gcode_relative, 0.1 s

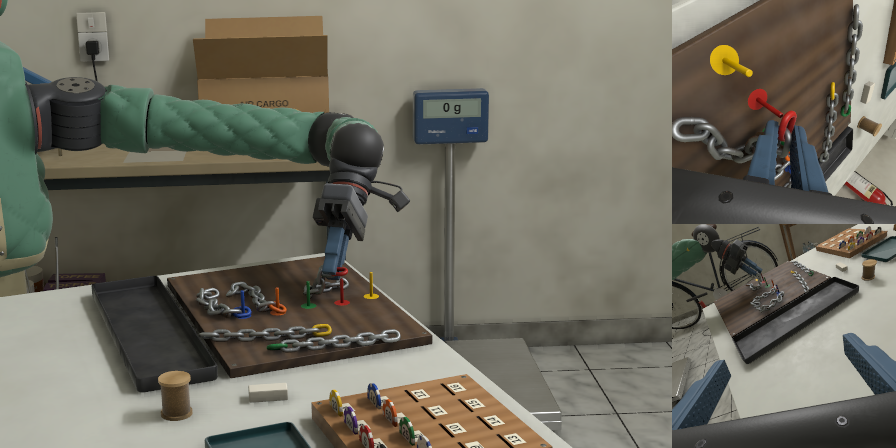R 687 -109 186, 46 80 -39, 85 -53 -7, 110. L 905 424 53, 46 -46 -75, 53 -53 66, 13. Camera 2372 -289 617, -86 42 -29, 45 89 -2

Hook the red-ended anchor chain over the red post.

T2 G91 G1 X0.1 Y1.0 Z-2.3 A0.0 B0.0 C0.0 S0.0
